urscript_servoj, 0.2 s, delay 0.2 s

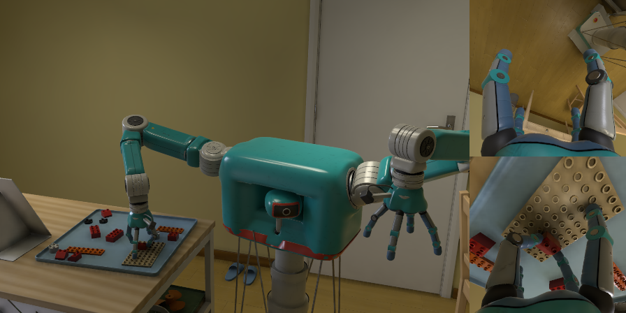R joints 71 101 -84 135 91 -71 115, 292 -398 29, -7 -3 -100, 42 -91 0, 24, tips 0 -19 121, 76 0 122, 0 19 122, -77 0 122. L joints 145 93 -124 96 -60 101 -67, 385 448 309, 0 0 -100, 0 -100 0, 126, tips 0 73 123, 73 0 123, 0 -73 123, -73 0 123. Torso joints 401. Base. Camera 1367 673 779, -80 -53 -29, -55 84 0
servoj([1.2401, 1.7580, -1.4639, 2.3565, 1.5844, -1.2473, 2.0006]) # right
rq_move(206) # right
set_thumb([0.000, -0.019, 0.121]) # right
set_index([0.076, 0.000, 0.122]) # right
set_middle([0.000, 0.019, 0.122]) # right
set_ring([-0.077, 0.000, 0.122]) # right
servoj([2.5345, 1.6258, -2.1599, 1.6770, -1.0450, 1.7551, -1.1683]) # left
rq_move(0) # left
set_thumb([0.000, 0.073, 0.123]) # left
set_index([0.073, 0.000, 0.123]) # left
set_middle([0.000, -0.073, 0.123]) # left
set_ring([-0.073, 0.000, 0.123]) # left
set_torso([0.401])
set_base([0.000, 0.000, 0.0000])

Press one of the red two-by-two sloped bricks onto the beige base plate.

servoj([1.2348, 1.7515, -1.4655, 2.3584, 1.5787, -1.2426, 2.0082]) # right
rq_move(236) # right
set_thumb([0.000, 0.010, 0.102]) # right
set_middle([0.000, -0.021, 0.088]) # right
set_ring([-0.076, 0.000, 0.122]) # right
servoj([2.5341, 1.6241, -2.1597, 1.6758, -1.0443, 1.7550, -1.1682]) # left
set_base([0.000, 0.000, -0.0001])
